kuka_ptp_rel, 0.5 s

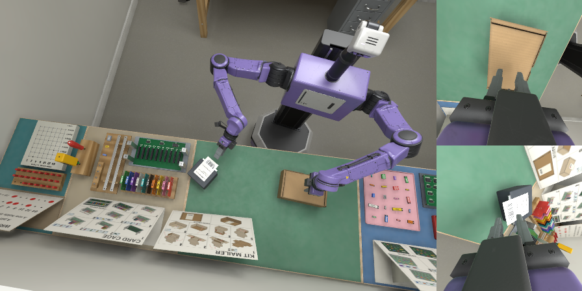R joints 123 86 63 125 -97 -85 -2, 529 -393 135, 63 -22 -75, 70 -26 67, 32. L joints 123 16 62 77 -24 -100 -1, 546 60 167, -1 0 -100, -99 -13 1, 30. Torso joints 640. Base. Camera 795 -285 1243, -27 -11 -96, -33 94 -2

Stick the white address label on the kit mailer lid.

R: PTP_REL {A1 -0.67, A2 0.00, A3 -0.52, A4 -0.29, A5 -1.64, A6 1.07, A7 0.47}
L: PTP_REL {A1 -0.42, A2 -1.12, A3 -0.41, A4 -6.55, A5 2.07, A6 -3.44, A7 -3.00}
